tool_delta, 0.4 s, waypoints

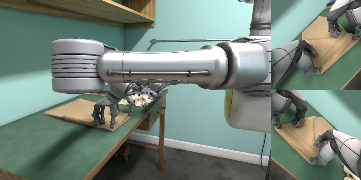R -68 345 878, -5 100 1, -97 -5 22, 45, tips 14 20 134, 25 81 135, 7 82 135, -11 82 131. L -133 343 747, -1 100 1, 80 1 -60, 45, tips 14 -20 134, 25 -81 135, 6 -81 135, -11 -82 132. Base. Camera 1171, 0 25 97, 100 1 0

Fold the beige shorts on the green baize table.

R500499510500500500500t500500500m500500500r500500500 L500500510500500500499t500500500i500500500m501499500r500500500 B500500500
